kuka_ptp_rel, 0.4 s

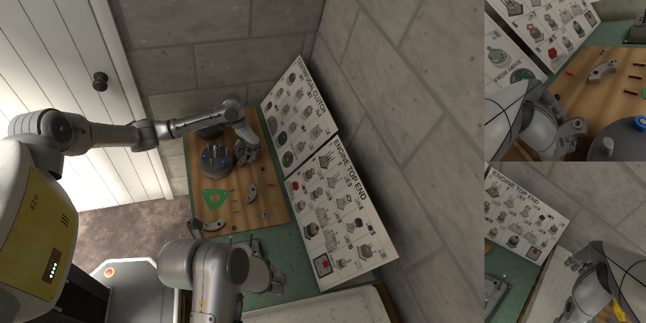R joints 78 53 -53 118 -118 96 -105, 554 -96 344, 0 0 -100, 100 0 0, 104, tips 9 -10 133, 25 112 135, 7 113 135, -11 113 131. L joints 18 36 8 84 61 -86 -25, 590 456 29, -22 -18 -96, -87 49 11, 11, tips 15 -30 134, 16 -68 135, 7 -47 77, -11 -43 68. Torso joints 766. Base. Camera 511 -262 1041, 6 57 -82, 100 -7 2

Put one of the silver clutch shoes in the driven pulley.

R: PTP_REL {A1 0.00, A2 0.04, A3 0.02, A4 0.10, A5 0.01, A6 0.03, A7 0.06}
L: PTP_REL {A1 -0.29, A2 0.55, A3 1.00, A4 3.40, A5 -0.24, A6 -1.58, A7 4.07}
L: GRIP(0.0)
L: SET_thumb({thumb_x 1.2, thumb_y -0.9, thumb_z -0.2})
L: SET_index({index_x 0.4, index_y 2.2, index_z -0.8})
L: SET_middle({middle_x 0.1, middle_y -0.2, middle_z -4.2})
L: SET_ring({ring_x 0.0, ring_y -1.5, ring_z -5.0})
